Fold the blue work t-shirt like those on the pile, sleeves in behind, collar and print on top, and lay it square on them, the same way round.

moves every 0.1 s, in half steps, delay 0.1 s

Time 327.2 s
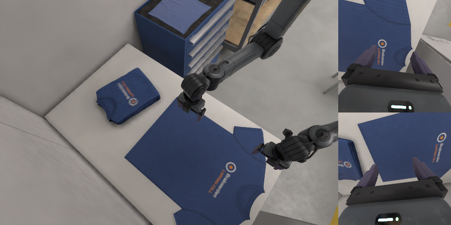C566 R514686331500600500578500438094e587640384 L595707283500600500578500438094e680639312

hold
B500496500
B500486500
B500472500
B500459500
B500449500
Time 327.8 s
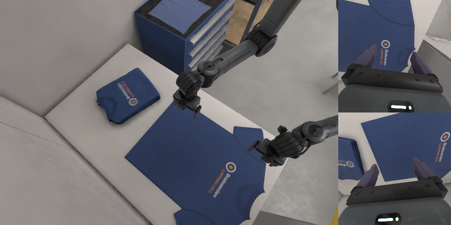C566 R508686336500600500578500438094e582640388 L589707288500600500578500438094e676639315

B500443500
B500440500
B500440499
B500444499
B500451500
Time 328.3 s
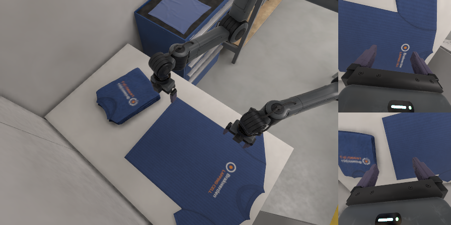C566 R482686356500600500578500438094e558640407 L564707308500600500578500438094e651639335

B500461500
B500474500
B500488500
hold
hold
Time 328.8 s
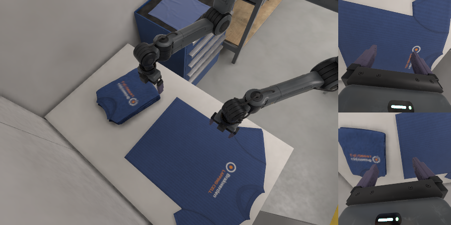C566 R470686366500600500578500438094e544640418 L551707317500600500578500438094e637639346

hold
hold
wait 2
R500500500500498500466 L503500499500502500466
R502500501500496500500 L506498496500504500500
R504502500500492500500 L513498490500508500500
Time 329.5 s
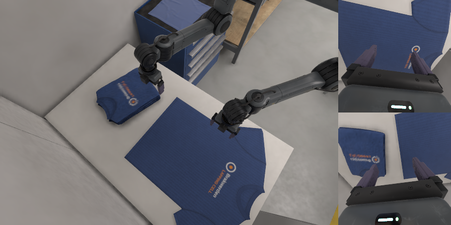C566 R471686365500600500579500438094e544640418 L552707317500600500578500437094e637639346

R506504500500486500500 L518498484500514500500
R508504501500480500500 L526496480500520500500
R509504499500476500500 L530492476500524500500
R511506500500472500500 L537492470500528500500
R513508501500468500500 L540492467500532500500
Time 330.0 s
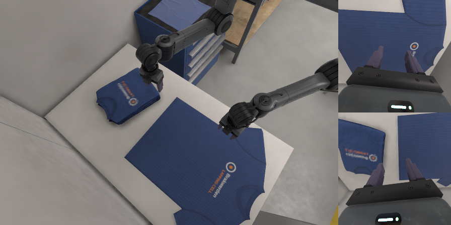C566 R472687366500600500587500451060e546640419 L558706313500600500568500426060e641640346

R514508502500466500500 L545492465500534500500
R515506500500466500500 L546492463500536500500
R514506502500464500500 L546492463500536500500
R514508502500464500500 L546490463500536500500
R514508502500464500500 L548490464500536500500
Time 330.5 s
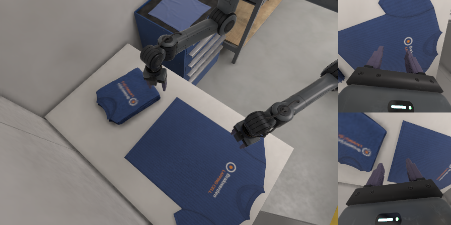C566 R476689366500600500597500478060e549640419 L568704304499600500543500410060e648641348

R513506499500464500500 L546492463499536497500
R513506499500464500500 L545492465499536497500
R514508502500464500500 L546490463500534500500
R516508502500464500500 L546490463500534500500
R514508502500464500500 L546492463500536500500
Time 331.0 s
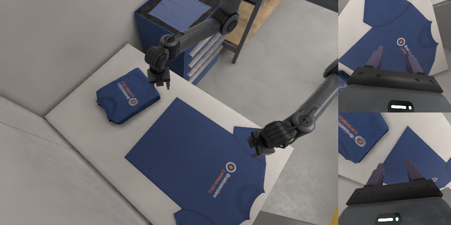C566 R480691366500600500599500513060e552641420 L581701293500600500510500400060e651641350

R513506501500464500500 L546492463500536500500
R514506502500464500500 L546490463500536500500
R515508500500464500500 L546490463500536500500
R515508500501464498500 L546490463500536500500
R514508502501464498500 L545490465500534500500
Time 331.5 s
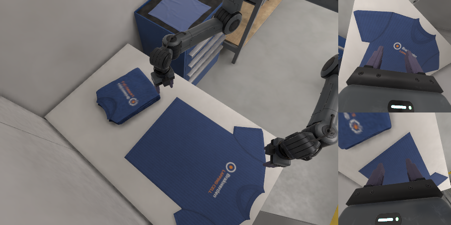C566 R484693366499600500587501549060e555641421 L595698282499600500472500404060e649641352

R513506501500468500500 L543492466499532497500
R510506502500472500500 L537492468499530497500
R511504500500474500500 L533494473500526500500
R508504501500480500500 L526496480500520500500
R506504500500484500500 L519496486500514500500
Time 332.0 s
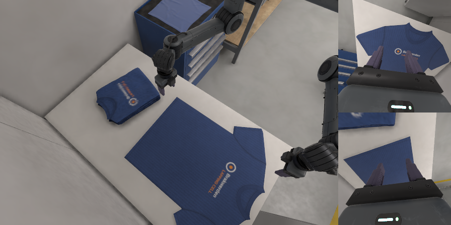C566 R487695367500600500571500571060e557641421 L606696274500600500447500415060e645641350

R503502499500490500500 L514496488500510500500
R502500501500494500500 L508498492500506500500
hold
R500500500
hold
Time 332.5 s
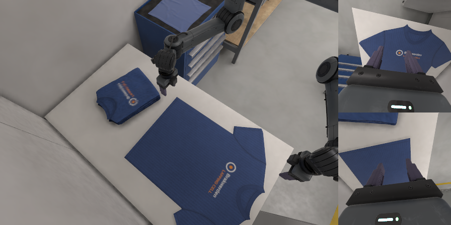C566 R489695367500600500562500578060e557641421 L610695271500600500438500422060e643640349

hold
hold
R500506500 L500504500
R500516500e500516500 L500514500e501516498
R500526500e503530497 L502526501e498530499
R500534500e503538497 L502536501e497538501
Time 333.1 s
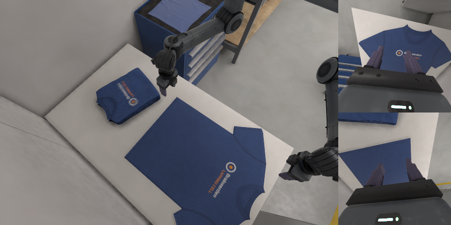C566 R489696367500600500562500578060e557642421 L610696271500600500438500422060e644642349

R500542500e499540502 L498542499e503540497
R500552500e498542506 L498552499e510542496
R500550500e498542504 L500550500e508542497
R500544500e500542500 L502544501e503542499
R500540500e503540499 L500540500e500540500
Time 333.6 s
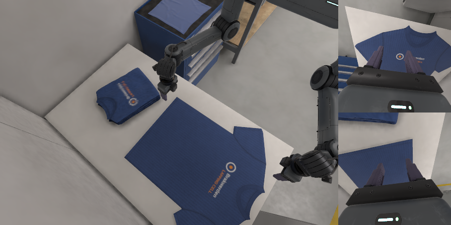C566 R488708367500600500562500578060e556653422 L610708271500600500438500422060e645653348

R500540500e502540501 L500540500e500540500
R500538500e503540499 L500538500e498540499
R500540500e501540498 L500540500e500540500
R500542500e500540500 L500542500e503540499
R500540500e502540501 L500540500e500540500
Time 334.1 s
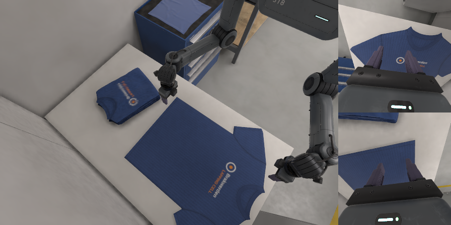C566 R489720367500600500562500578060e556664422 L610720271500600500438500421060e645664348

R500540500e502540501 L500540500e500540500
R500538500e503540499 L500538500e498540499
R502538501e503540499 L500538500e500540500
R500538500e501540498 L500538500e500540500
R500540500e501540498 L500538500e500540500
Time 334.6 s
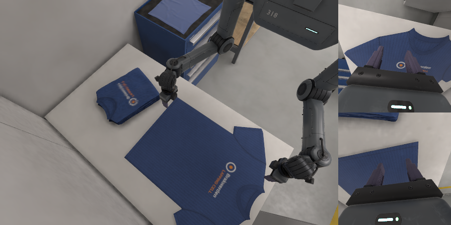C566 R489731367500600500562500578060e556675422 L610731271500600500438500421060e645675348

R500540500e500540500 L500540500e500540500
R500538500e502540501 L499540502e500540500
R500538500e503540499 L500538500e500540500
R500540500e501540498 L500540500e500540500
R500536500e502540496 L500536500e497540501
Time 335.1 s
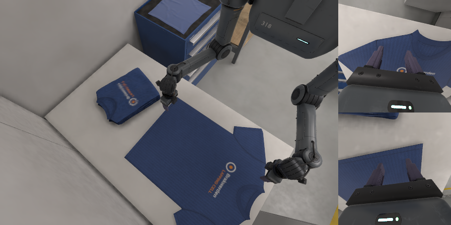C566 R489742367500600500562500578060e556686422 L610742271500600500438500422060e645686348

R500528500e505540493 L500528500e490540504
R500516500e504526495 L500516500e490526502
R498506499e501510498
Re499500502
hold
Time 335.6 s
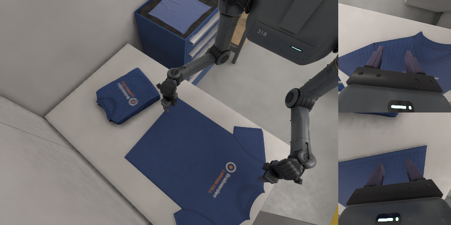C566 R489748367500600500562500578060e557694421 L610748271500600500438500421060e643694349

hold
R500508500 L500508500
R497514501 L501514498
R497520501 L503520499
R497524501 L504524500
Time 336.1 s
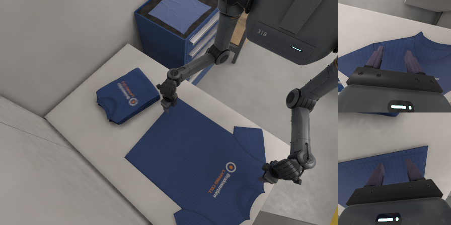C566 R488750367500600500562500578060e556694422 L610750270500600500438500422060e644694348

R497526501 L505528498
R496528500 L503528497
R496522498 L503522499
R498514499 L502514501
R498508499 L502508501
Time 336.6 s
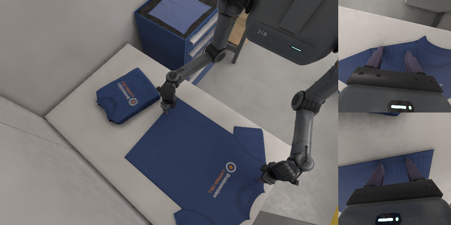C566 R487757367500600500562500578060e553694425 L611757270500600500438500422060e650694345

hold
R500500500
hold
hold
R500502500 L500502500
R500506500
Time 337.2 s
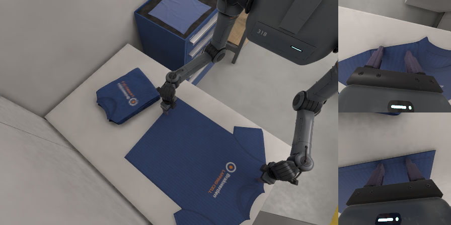C566 R487758367500600500562500578060e552694425 L611758270500600500438500421060e651694345

R500506500 L501504498
R500506500 L500504500
R500508500 L500502500
L500502500
L500504500
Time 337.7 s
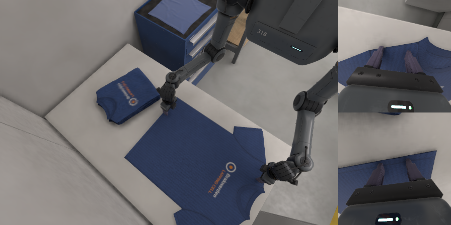C566 R487758367500600500562500578060e552694425 L611758270500600500438500421060e651694345

R502506501
hold
hold
L500504500
hold
hold
R502506501500500500497 L501504503501500498497
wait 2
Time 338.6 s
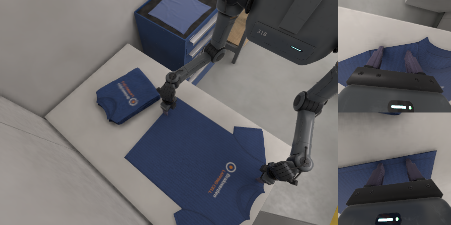C566 R487758367500600500562500578060e552694426 L611758270500600500438500422060e652694345

R502504501499500497508 L500504500500500500508
L502504501500500500497
R502506501500500500497
L501504503
hold
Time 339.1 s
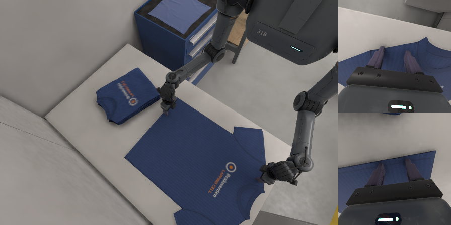C566 R487758366500600500562500578058e552694425 L611758270500600500438500422054e652694345

R501506503500500500497 L501504503501500498497
hold
R501506503500500500497 L501504503500500500497
hold
R503506503501500498497 L502504501500500500497
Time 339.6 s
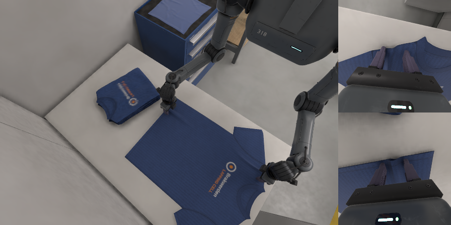C566 R487758366500600500562500578049e552694425 L611758270500600500438500422049e652694345

L502506501
R502506501500500500497 L503504503501500498497
L503504503
R503508503500500500497 L502504501500500500497
R503506503
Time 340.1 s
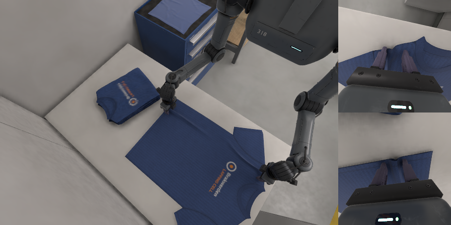C566 R487758366500600500562500578040e552694425 L611758270500600500438500422040e652694344

R503506503501500498497 L503506503500500500497
hold
R503506503500500500497 L503504503501500498497
hold
R503506503500500500497 L502506501500500500497
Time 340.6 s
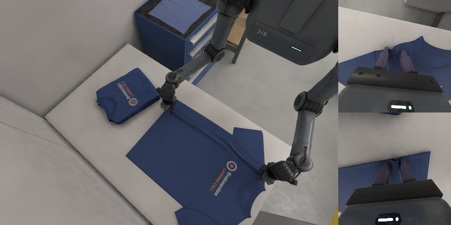C566 R487758366500600500562500578035e552694425 L611758270500600500437500422034e652694345

hold
R501506503501500498497 L503504503500498500497
hold
R504506502500500500497 L504504502501500498497
hold
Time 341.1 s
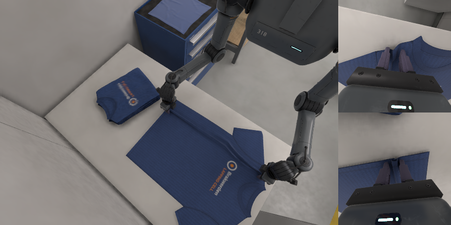C566 R487758366500600500562500579026e552694425 L611758270500600499438499422025e652694345

R503506503500500500497 L502506501500500500497
hold
R501504503501500498497 L503504503500500500497
hold
R502506501500500500497 L504506502501500498497
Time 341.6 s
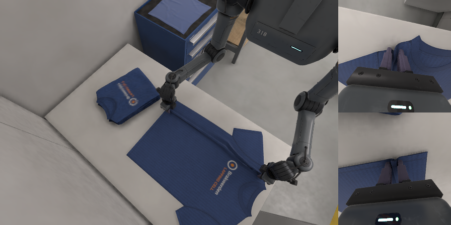C566 R487758366500600500562500579021e552694425 L611758270500600499438499422020e652694345

hold
R503506503500500500497 L504506502500500500497
hold
R503504503500500500497 L503504503501498498497
hold
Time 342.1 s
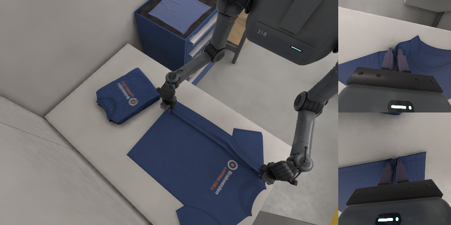C566 R487758366500600500562500579013e552694425 L611758270500600499438499422012e652694345

R502506501501500498497 L502506501500500500497
hold
R502506501500500500497 L504506502500500500497
R501504503
L503504503
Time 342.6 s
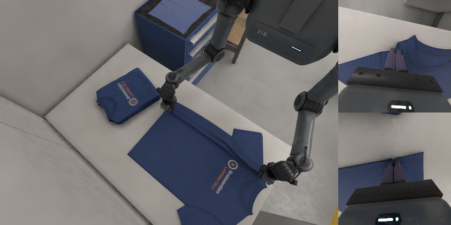C566 R487758366500600500562500579007e552694425 L611758270500600499438499422004e652694344

hold
hold
L504506502501500498508
R502506501
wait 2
R501504503
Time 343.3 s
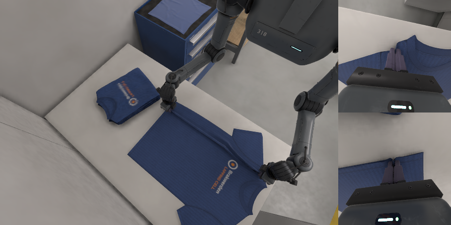C566 R487758366500600500562500579007e552694425 L611758270500600499438500422004e652694344

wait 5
R502506501
hold
hold
R501506503500500500497 L504506502500500500492
hold
hold
hold
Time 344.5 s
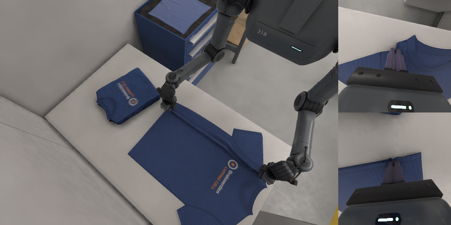C566 R487758366500600500562500579004e552694425 L611758270500600499437499422005e652694345

hold
R501506503501500498497
hold
hold
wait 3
Le501500507
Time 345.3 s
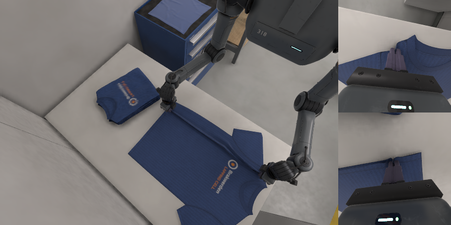C566 R487758366500600500562500579004e552694425 L611758270500600499437499422004e652694345

Le503500514
hold
Le505500513
hold
Le504498510
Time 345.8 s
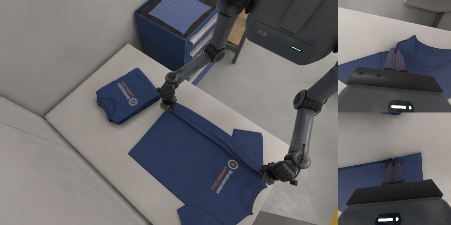C566 R487758366500600500562500579004e552694425 L611758270500600500437500422004e652694348

R502504501 L503504503
R501500503499500502500 L501500503501498498500
R502494501 L502494501
R500486500 L503486499
R498476499 L502476496
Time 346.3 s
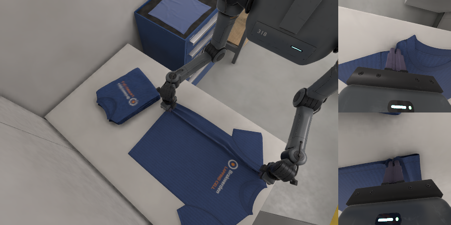C566 R487758367499600500562501579004e552694425 L611758270500600500438500422004e652694349

R497468497497500501500 L498468495499500502500
R495460496 L498460495497500501500
R495454496499502502500 L496452494497500501500
R494450493499502502500 L497448492497500501500e490500504
R494448493497500501500 L495448491499500502500e488500502
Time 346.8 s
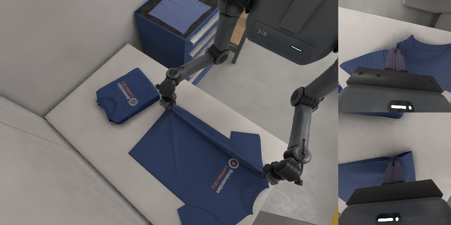C566 R486750366499600498562502578004e556694421 L610750269500600499438499422004e649694351

R494448493497500501500 L495450491499500502500e486500498
R492448492498500504500 L494450489497498501500
R490450492498500504500 L494450489497500503500
R492450492497500503500 L493450491497500503500
R491450490497500503500 L493450491497500503500
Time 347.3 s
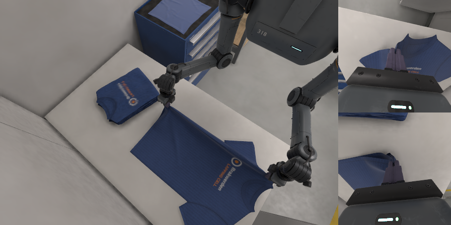C566 R485735364496600496562506578004e559693413 L609735266497600496438496421004e645694350

R491450490497500503500 L492450488497500503500
R489450489497500503500e494496484 L491450485497500503500
R488450486497500503500e488498493 L491450485495500502500
R488450486497500503500e484500496 L488450486
R488450486497500503500e485498489 L488450486497500503500
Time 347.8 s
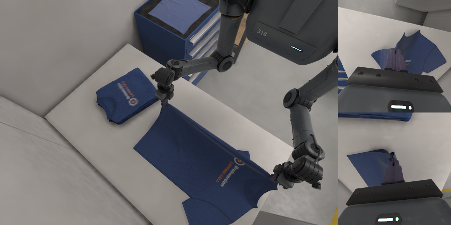C566 R482721361494600492562510578004e558692407 L607721263494600493438491422004e640693347

R487450484496500505500e482496486 L487450484497500503500
R487452484497500503500e479498489 L488452482497500503500
R486454486497500503500e478498491 L490454483495500502500
R488460486497500503500e479496493 L489460485495500502500e504498476
R488466488497500503500e464502519 L491472490e525500471
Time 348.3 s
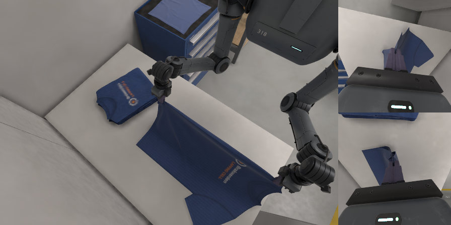C566 R479708357491599489562514577004e553691404 L604708259492599490439487422004e635692341

R490474492e438508561 L496486494499500502500e529502477
R497488497e442508567 Le520502489
R500498500497500501500e472502536 L499500502
hold
hold
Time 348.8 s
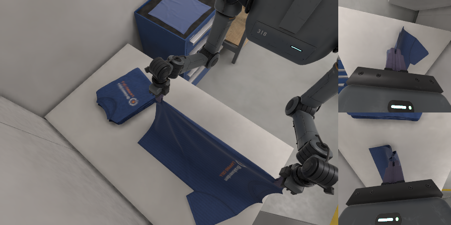C566 R477701355489599487562517577004e541692414 L602703258490599488439484422004e640692336

hold
hold
hold
hold
hold
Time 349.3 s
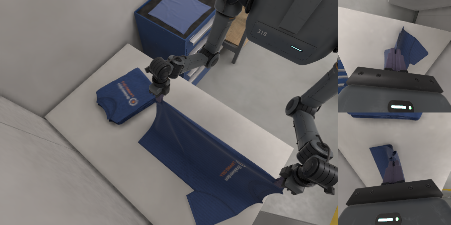C566 R477701355489598486562517577004e542692414 L602702257490599488439484422004e640692336

hold
hold
hold
hold
hold
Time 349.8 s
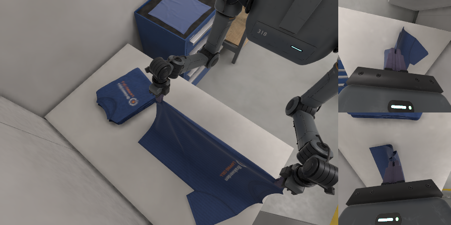C566 R477701355489598486562517577004e542692414 L602702257490599488439484422004e640692336

hold
hold
hold
hold
hold
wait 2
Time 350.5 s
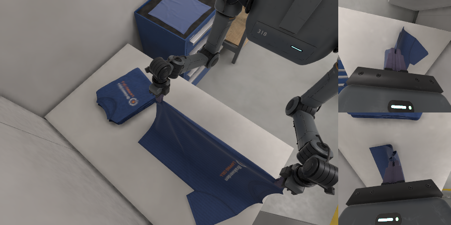C566 R477701355489598486562517577004e542692414 L602702257490599488439484422004e640692336

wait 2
R498498499 L499498497
R495498496e504498484 L496498494 B498501500
R492498492e504498480 L495500491 B495501500
R493498491e495496485 L496500490 B493500500
R489500489e489496489 L491500490 B492499500
